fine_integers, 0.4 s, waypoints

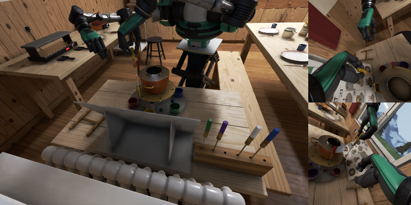R 657 -229 994, 6 24 -97, 26 93 25, 22, tips 15 28 124, 23 65 126, 6 65 125, -10 41 66, -22 39 59. L 643 -35 1048, 0 1 -100, -64 77 1, 6, tips 15 -35 124, 24 -56 126, 6 -56 125, -10 -41 63, -21 -39 57. Base. Camera 1034 368 1261, -58 -47 -67, -58 81 -7
65664,-22892,99397,4126,30617,3933,2184,1477,2825,12424,2318,6517,12569,631,6503,12484,-987,4067,6552,-2160,3903,5904,64257,-3542,104798,10716,-29518,-94,613,1489,-3486,12431,2362,-5642,12568,630,-5555,12518,-959,-4051,6297,-2089,-3898,5717,0,0,0

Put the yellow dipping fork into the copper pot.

65658,-22875,99395,4124,30618,3931,2176,1471,2884,12461,2319,6512,12570,630,6518,12491,-988,4067,6562,-2076,3861,5986,63186,-3197,102172,10637,-29292,21,0,1503,-3766,12356,2398,-5472,12482,619,-5397,12485,-965,-4062,6268,-2059,-3898,5719,0,5,-1
